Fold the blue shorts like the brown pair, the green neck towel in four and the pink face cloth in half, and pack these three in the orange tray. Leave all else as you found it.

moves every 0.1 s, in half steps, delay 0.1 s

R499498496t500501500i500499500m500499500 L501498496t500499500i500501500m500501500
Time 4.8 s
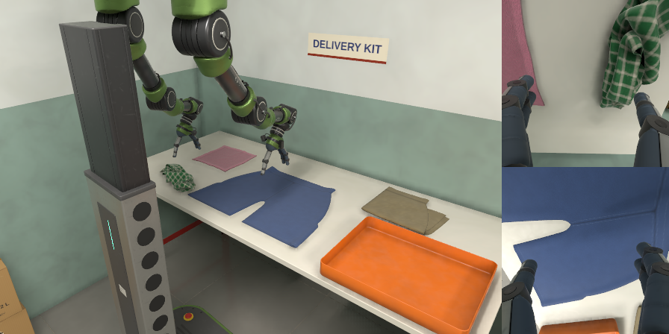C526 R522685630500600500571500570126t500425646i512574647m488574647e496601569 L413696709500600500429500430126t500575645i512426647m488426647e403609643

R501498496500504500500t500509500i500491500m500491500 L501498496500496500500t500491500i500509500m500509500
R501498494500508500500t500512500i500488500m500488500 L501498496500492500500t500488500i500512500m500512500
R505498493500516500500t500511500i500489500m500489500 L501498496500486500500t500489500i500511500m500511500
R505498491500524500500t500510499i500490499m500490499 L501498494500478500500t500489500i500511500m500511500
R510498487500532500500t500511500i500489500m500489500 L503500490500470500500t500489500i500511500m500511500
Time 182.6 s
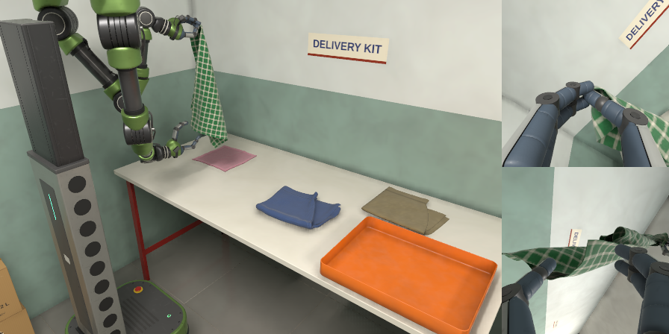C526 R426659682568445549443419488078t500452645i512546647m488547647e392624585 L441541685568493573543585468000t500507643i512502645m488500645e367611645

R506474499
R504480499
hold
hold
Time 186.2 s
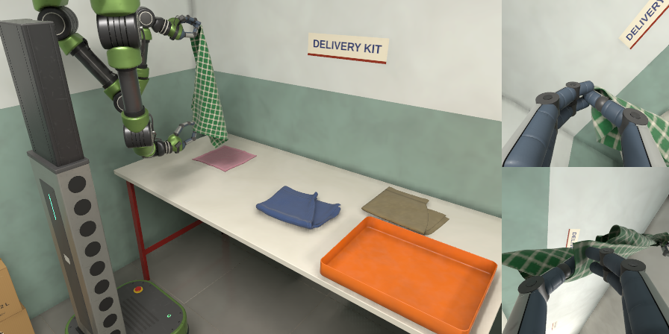C526 R428654682567445549443419488006t500487645i512508647m488512647e394625580 L441541685568493573543585468000t500507643i512502645m488500645e367611645

Rt500504500i500495500m500494500
Rt500504500i500495500m500494500
Rt500505500m500494500
Rt500505500m500494500
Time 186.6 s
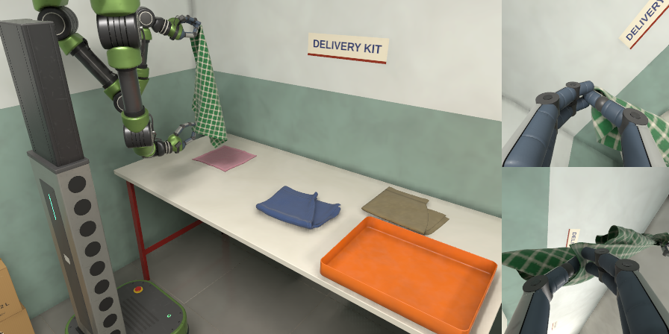C526 R428654682567445549443419488000t500490646i512503647m488506647e394625580 L441541685568493573543585468000t500507643i512502645m488500645e367611645

hold
Rt500512494i500489494m500490495
Rt500522488i500481490m500482490
Rt500529482i500476486m500476486
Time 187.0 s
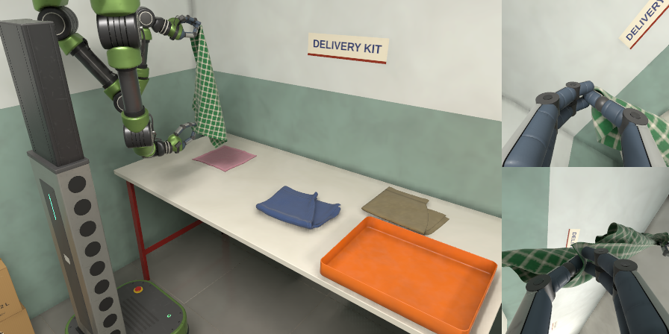C526 R428654682567445549443419488000t500491647i512503648m488503648e394625580 L441541685568493573543585468000t500507643i512502645m488500645e367611645

hold
hold
hold
hold
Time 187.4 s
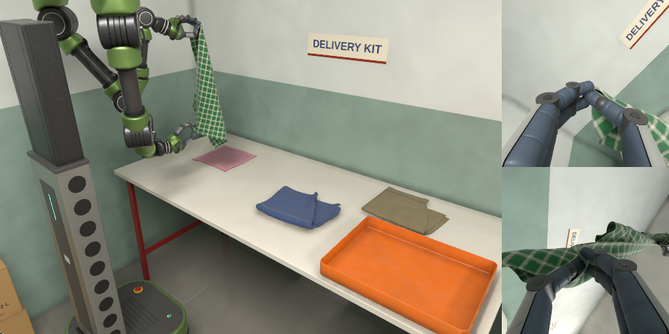C526 R428654682567445549443419488000t500494645i512502647m488501647e394625580 L441541685568493573543585468000t500507643i512502645m488500645e367611645

hold
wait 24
R500500498498498502500 L496500499496500499500
R500500498495496505500 L496502501492502499500
R504502497493494509500 L494506503486506496500
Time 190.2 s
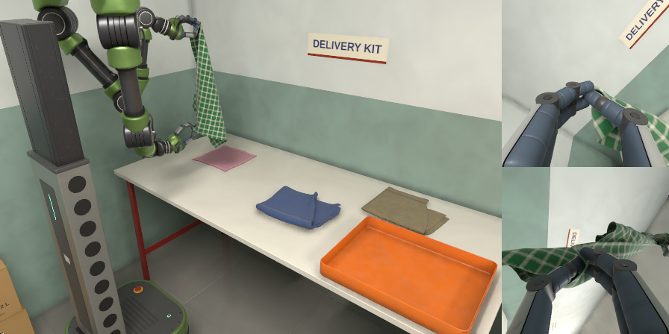C526 R428654682568446550444418488000t500494645i512502647m488501647e394625580 L441541685568494573543584467000t500507643i512502645m488500645e367611645

R507502495492494513500 L491508505480508495500
R511504493490492517500 L489510507475510493500
R511502493488490519500t500526484 L487512510471510492500
R513504492485488520500 L486514512469512492500
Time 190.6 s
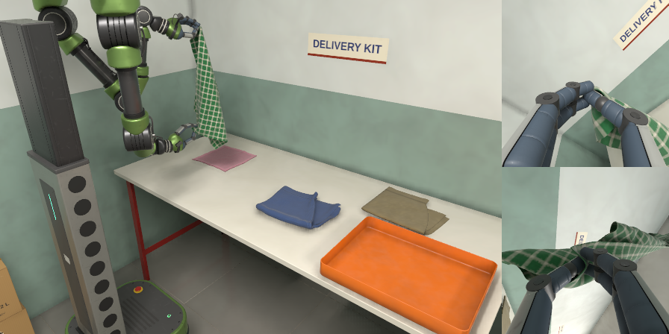C526 R430655682569454555451413490000t500494645i512502647m488501647e395626575 L440543686571500571544578456000t500507643i512502645m488500645e367610648

R515504492485486520500 L486514512467512492500
R515502490485486520500 L486514512467512492500
R515502490487486521500m500479487 L484514512467512492500
R516500488487488523500 L484516514467514492500
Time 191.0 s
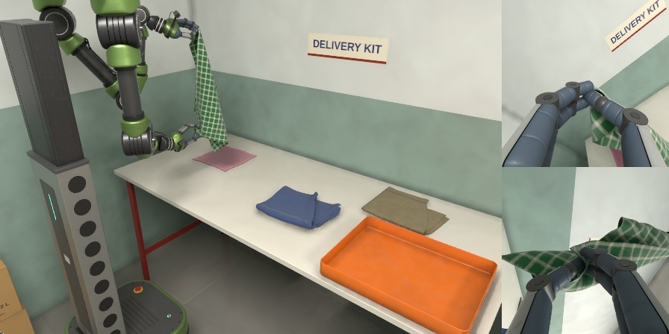C526 R433656681570468564462408495000t500494645i512502647m488501647e397626565 L438546688576510565544566439000t500506643i512502645m488500645e365611654

R516502488487488523500 L482516514467514492500
R516500488485488522500 L482516516467514492500
R518500488485486520500 L482516516467512494500
R518498486485486520500 L482516516467512494500
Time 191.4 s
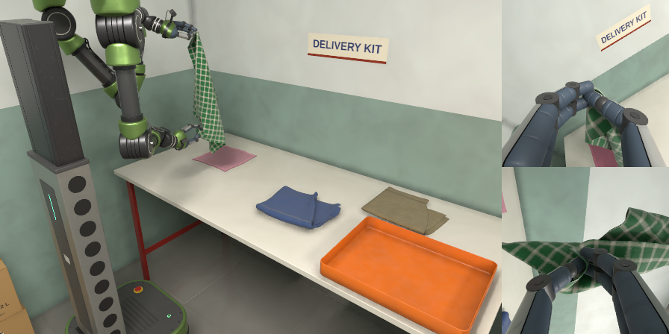C526 R435657679568483571475403500000t500495645i512502647m488501647e397626557 L436549691581518556541551424000t500506643i512502646m488500645e361612660

R518496486487486521500 L482516514467512494500
R518496484488486519500 L482518514466510496500
R518496484490486517500 L482516514464506499500
R520498482490484515500 L482516514463502503500
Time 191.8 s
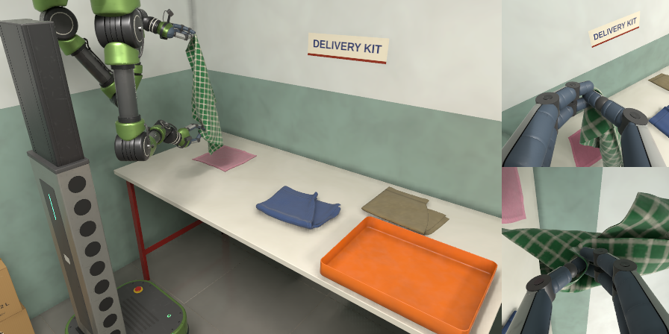C526 R439657677563497578486401507000t500495645i512502647m488501647e396625551 L433552694585526546537533413000t500506643i512502646m488500645e356613666

R520496482492484515500 L482514516463502505500
R523498481490484513500 L482514516465502506500
R523496481492484513500 L480514518465502508500
R525498479490484513500 L480516518465502508500
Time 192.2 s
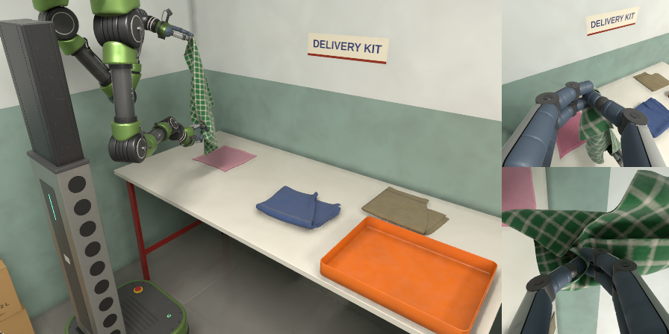C526 R442657675556506583494401511000t500495645i512502647m488501647e394625547 L430555696585537538535515408000t500506643i512502646m488501645e353612670

R525496479492482513500 L478516517465502508500
R525494477492482513500 L478518517465502506500
R525494477492482513500 L476518517465500506500
R525494475490484513500 L476520517465500508500
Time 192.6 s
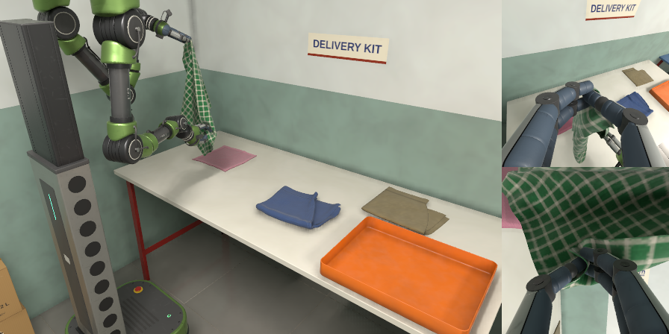C526 R447657671546514588501401516000t500495645i512502647m488501647e390624545 L427558699583548528534496406000t500506643i512502646m488501645e351611675

R525494475492484513500 L475522519465500508500
R528494473492482513500 L473526519465502508500
R528494469493480511500 L471532522464500510500m500515491
R531492464495476507500 L465544522468498514500
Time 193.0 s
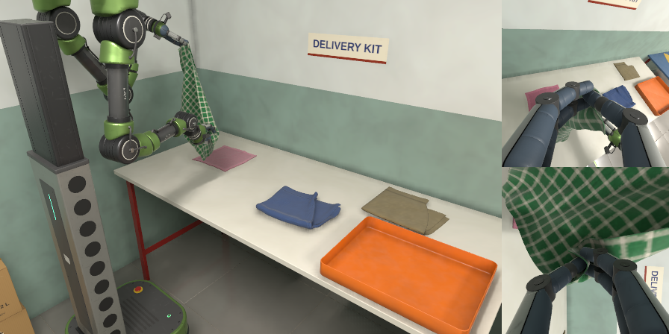C526 R451656667536522591506402521000t500495645i512502647m488501647e387624547 L423563702581556517534478408000t500506643i512501646m488501645e347612678

R532490458496474503500 L461554523472496517500
R532486454498474502500 L457562523475496519500
R530482453498476500500 L455566520478496517500
R526480453498476500500 L455568518480496518500
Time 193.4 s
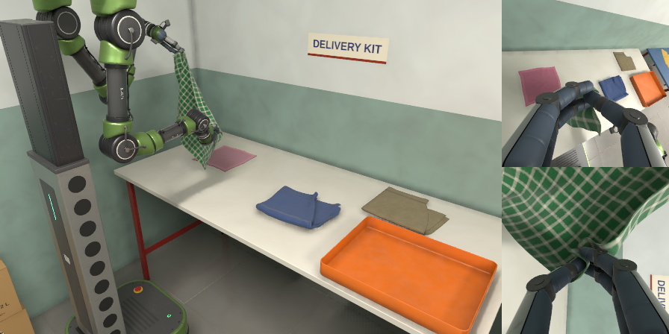C526 R457655661521525594506403525000t500495645i512502647m488501647e384624551 L416572707575565508538467414000t500506643i512501646m488501644e342613678

R524480453498478500500 L458570517480496518500
R524480453498478500500 L458570515482496518500
R522480454498480500500 L458572513482496516500
R522480456498478500500 L458574511482496516500
